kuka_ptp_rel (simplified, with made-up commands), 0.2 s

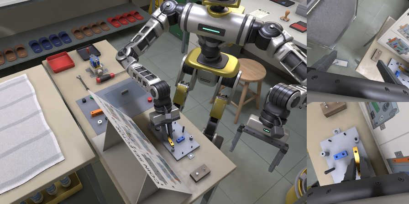R joints 62 21 -70 90 -121 75 10, 503 1 29, 24 32 -92, 80 -60 0, 11. L joints 69 55 -52 97 -114 87 28, 552 299 181, 47 -5 -88, -11 -99 0, 110. Torso joints 365. Base. Camera 1008 202 803, -61 -33 -73, -47 88 0

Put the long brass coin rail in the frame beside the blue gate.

R: PTP_REL {A1 -0.13, A2 -0.02, A3 -0.07, A4 -0.14, A5 -0.09, A6 -0.19, A7 -0.09}
R: GRIP(0.0)
